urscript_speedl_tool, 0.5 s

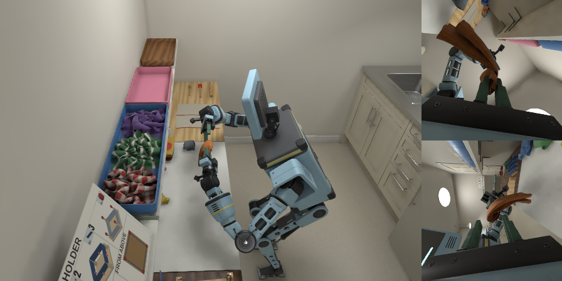R -2 1036 1346, 3 8 -100, -26 96 7, 44. L 1 1049 1235, -7 -12 99, -50 -85 -13, 14. Base. Camera 1348, 1 62 78, 100 -2 0

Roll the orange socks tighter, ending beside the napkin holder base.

speedl(in_tool([0.004, -0.004, -0.003, -0.02, 0.01, 0.54]), a=5) # right
rq_move(145) # right
speedl(in_tool([-0.002, -0.003, 0.001, -0.02, -0.05, 0.63]), a=5) # left
rq_move(225) # left
set_base([0.000, 0.000, 0.000])
